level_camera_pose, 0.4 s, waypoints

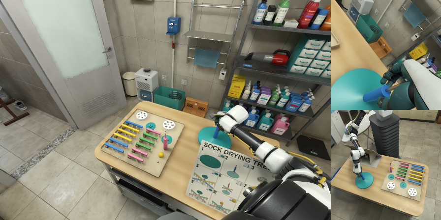R 313 653 577, 0 100 0, 6 0 100, 24, tips 14 27 124, 23 67 125, 5 66 125, -10 43 56, -22 42 51. Base. Head -30 42. Camera 790, 0 67 74, 100 0 0
R578663394500600500506500600024t500500500i500500500m500500500r500500500l500500500 B500500500 E500500

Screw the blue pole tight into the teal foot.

R579663394500600500454500589026i500501500m500502500r500498503l501498503
